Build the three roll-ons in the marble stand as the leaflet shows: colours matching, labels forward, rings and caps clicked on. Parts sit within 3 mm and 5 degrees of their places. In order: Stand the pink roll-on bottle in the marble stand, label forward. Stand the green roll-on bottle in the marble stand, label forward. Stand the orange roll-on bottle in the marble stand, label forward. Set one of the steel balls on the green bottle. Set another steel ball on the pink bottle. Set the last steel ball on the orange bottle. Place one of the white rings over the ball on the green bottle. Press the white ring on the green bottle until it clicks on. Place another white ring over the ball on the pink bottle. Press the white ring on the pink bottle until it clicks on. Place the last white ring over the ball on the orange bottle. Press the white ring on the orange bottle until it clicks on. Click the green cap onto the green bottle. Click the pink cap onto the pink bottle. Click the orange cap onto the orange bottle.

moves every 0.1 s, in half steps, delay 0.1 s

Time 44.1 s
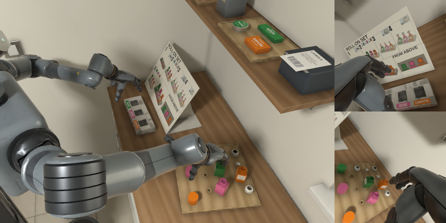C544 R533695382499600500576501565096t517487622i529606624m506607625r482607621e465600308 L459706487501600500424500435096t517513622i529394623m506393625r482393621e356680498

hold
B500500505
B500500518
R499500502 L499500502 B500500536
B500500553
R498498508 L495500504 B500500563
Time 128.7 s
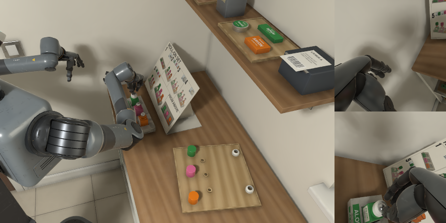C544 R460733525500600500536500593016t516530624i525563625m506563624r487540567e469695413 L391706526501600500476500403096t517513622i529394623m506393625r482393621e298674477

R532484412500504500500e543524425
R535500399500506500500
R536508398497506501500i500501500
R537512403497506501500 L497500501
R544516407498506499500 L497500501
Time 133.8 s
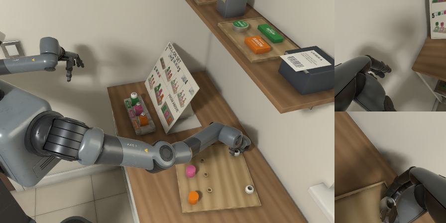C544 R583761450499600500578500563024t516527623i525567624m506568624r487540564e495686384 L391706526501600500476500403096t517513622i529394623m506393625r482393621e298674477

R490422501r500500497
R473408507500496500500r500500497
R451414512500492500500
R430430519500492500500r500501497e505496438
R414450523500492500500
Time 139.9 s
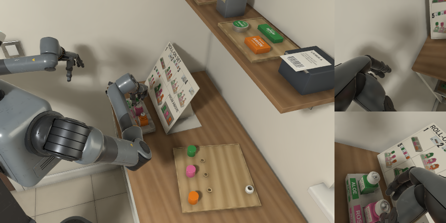C544 R466738509499600500542500591036t517521623i526573624m506573624r487541566e475701399 L391706526501600500476500403096t517513622i529394623m506393625r482393621e298674477

R499500502
Rt500502500i500498500m500498500
Rt500508500i499492500m500492500
Rt500511500i499489500m500489500
Rt500508500i499492500m500492500
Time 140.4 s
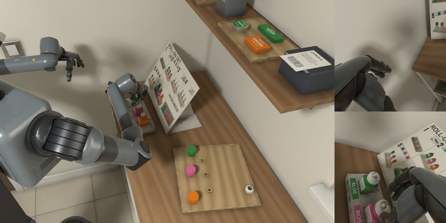C544 R466738509500600500542500591027t517525623i526569625m506568624r487540567e475701399 L391706526501600500476500403096t517513622i529394623m506393625r482393621e298674477

Rt501510498i500496499m500496499r500500499
Rt500499500i500499500m500499500r500499500
Rt500501500i500499500r500499500
Rt501512496i499493498m500493497r500500499
Rt500499500i500499500m500499500r500501500
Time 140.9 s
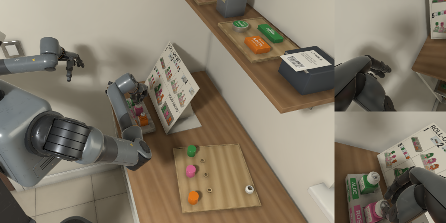C544 R466738509500600500542500591014t517532623i525562624m506562624r487540567e475701399 L391706526500600500476500403096t517513622i529394623m506393625r482393621e298674477

Rt500503500i500498500m500498500
Rt501512496i499494498m500494498r500500498
Rt500497501i500501501m500501501r500500501
Rt501507498i500496499m500496499r500500499
R500502500t499491503i500504501m500504502r500500501
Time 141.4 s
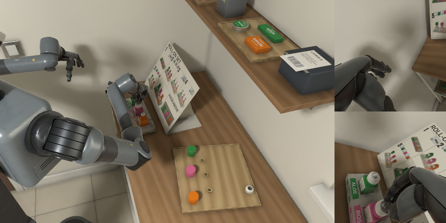C544 R466738509499600500542500591001t518540621i524558624m506557623r487540566e475701399 L391706526500600500476500403096t517513622i529394623m506393625r482393621e298674477

R500508500i500502501
R500514500r500500501
R500516500
R500518500m500502501
R498524499t500499501
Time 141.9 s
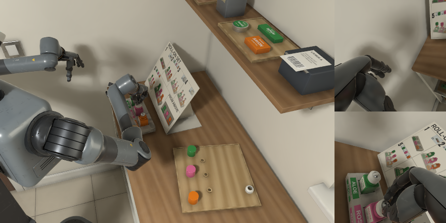C544 R466739510500600501542499591008t517534623i525560625m506558623r487540567e474701399 L391706525501600500476500403096t517513622i529394623m506393625r482393621e298674477

R499530497
R501536498t500498501m500504503
R500536500
Rm500505504
Rt501498501
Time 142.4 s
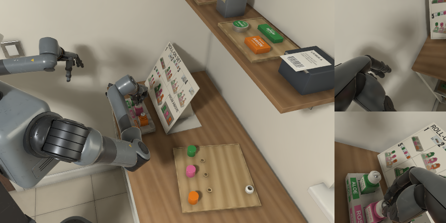C544 R466740510500600502542498591008t516534623i525560625m506558623r487540567e474701399 L391706525501600500476501403096t517513622i529394623m506393625r482393621e298674477

R501536498t501498501m500506504
Rt501498501m500507504
Rm500508504
hold
R501528498t501497501m500509505
R501514498
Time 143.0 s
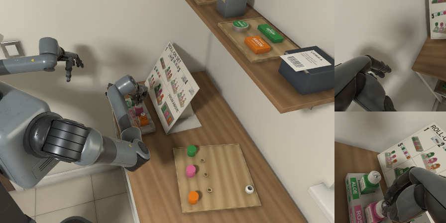C544 R466740509500600501542499591008t517534624i525560625m506558623r487540567e474701399 L391706525501600500476500403096t517513622i529394623m506393625r482393621e298674477

R501500498m500509505e507496500
R500490500m500510505
R500486500t500499500
R501488498t500501499m500499499
Rm500494497
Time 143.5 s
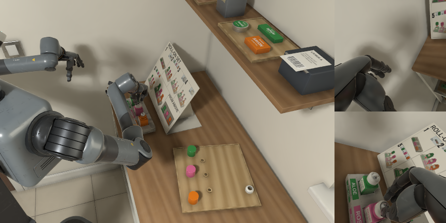C544 R466737509500600500542500591015t517532624i525560625m506567628r487540567e475700399 L391706526500600500476500403096t517513622i529394623m506393625r482393621e298674477

Rm500494497 L500500500
Rt499501500m500496498
R506490494t499496500i500505500m500503499
R517464480t499490500i501511500m500510499
R534454460500502500500t500488500i501512500m500511500
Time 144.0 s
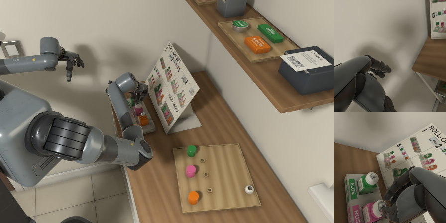C544 R468734508500600500542500591019t517529624i525565625m506565625r487540567e477700398 L391706526501600500476500403096t517513622i529394623m506393625r482393621e298674477

R554470437500506500500m500508500
R568492422500508500500
R573504418500510500500
R572510419498510499500e526496418
R569514420498510499500e523492418
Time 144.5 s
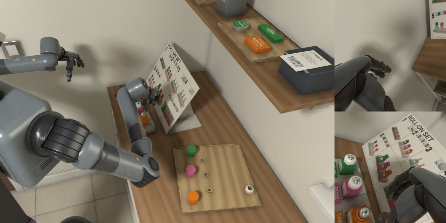C544 R485731488500600500548500587036t517521624i526573625m506573625r487540567e485700378 L392706526501600500476500403096t517513622i529394623m506393625r482393621e298674477

R569514420500510500500e516490419
R571516421499512502500e511488420
R572516422500512500500
R574514423500512500500
R576514424498512499500
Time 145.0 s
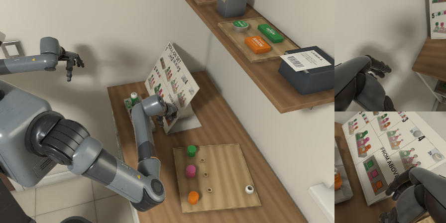C544 R505735466500600501557500582036t517521624i526573625m506573625r487540567e487697356 L391706526501600500476500403096t517513622i529394623m506393625r482393621e298674477

R576514427498512499500
R578514428500514500500
R580514429500514500500
R582514430500514500500
R585514432498512499500
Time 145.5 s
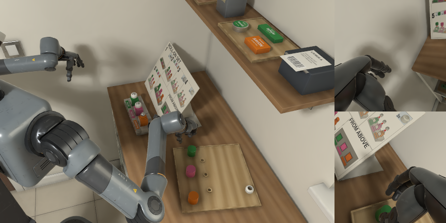C544 R526739446500600501567500574036t517521624i526573625m506573625r487540567e486692341 L391706526501600500476500403096t517513622i529394623m506393625r482393621e298674477

R583514436498512499500e502476469
R585512437500514500500e504476474
R586512438500514500500
R588512439500512500500
R587512440500512500500
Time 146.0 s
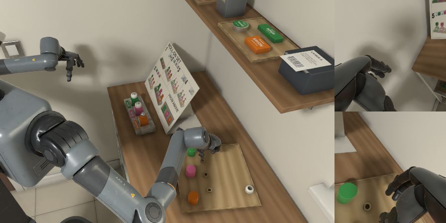C544 R550742429499600500575500566036t517521624i526573625m506573625r487540567e487686335 L391706526501600500476500403096t517513622i529394623m506393625r482393621e298674477

R589512441498512499500
R590512440499512497500
R589512441501510498500
R588514439500510500500
R587516440500510500500
